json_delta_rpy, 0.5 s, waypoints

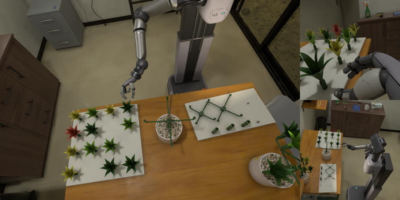R 381 -537 62, 86 -5 -51, -5 -100 0, 29, tips 12 18 105, 20 60 106, 5 60 105, -9 34 55. Base. Camera 827 -409 807, -48 -1 -88, 13 99 -9

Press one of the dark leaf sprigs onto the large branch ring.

{"arm": {"position": {"x": 21.0, "y": -8.9, "z": -14.0}, "rotation": {"roll": -0.1, "pitch": -0.3, "yaw": -1.3}, "thumb": {"thumb_x": 0.2, "thumb_y": -0.2, "thumb_z": 0.0}, "index": {"index_x": 0.0, "index_y": 0.1, "index_z": 0.0}, "middle": {"middle_x": 0.0, "middle_y": -0.7, "middle_z": 0.9}, "ring": {"ring_x": 0.0, "ring_y": 0.0, "ring_z": 0.1}}, "base": {"forward": -0.7, "left": -0.6, "turn_left": 0.0}}
